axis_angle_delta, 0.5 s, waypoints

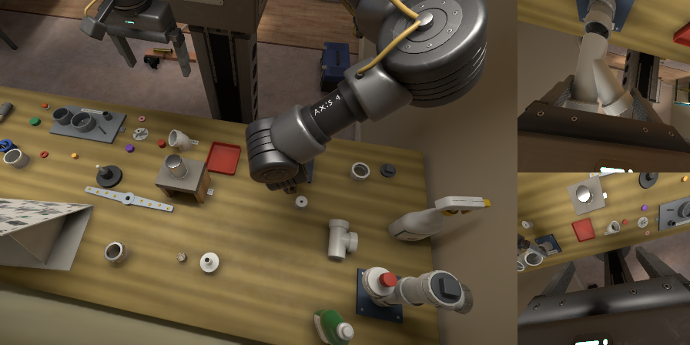R 316 20 337, 0 0 -100, 0 -100 0, 110. L 299 307 169, -80 -3 -59, 4 -100 0, 98. Base. Camera 696 324 723, -44 -11 -89, -23 97 -1

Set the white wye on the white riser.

right position: 0.0 0.0 0.0
left position: -0.5 0.1 -0.8; rotation: -0.01 1.00 -0.03 4.3; gripper: 8.6
